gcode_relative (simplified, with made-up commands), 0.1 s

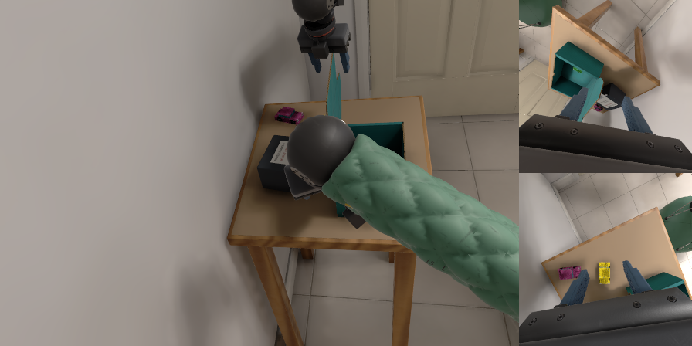R 738 -328 171, -17 -21 -96, -85 52 4, 62. L 858 90 211, -7 -49 -87, 100 1 -9, 62. Camera 934 581 755, 4 -72 -69, -97 14 -20

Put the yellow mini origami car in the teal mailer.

T1 G91 G1 X15.9 Y2.7 Z-10.9 A-1.7 B0.8 C-1.7 S61.6
T2 G91 G1 X-1.2 Y-3.1 Z0.1 A-1.5 B-1.2 C-3.7 S62.3
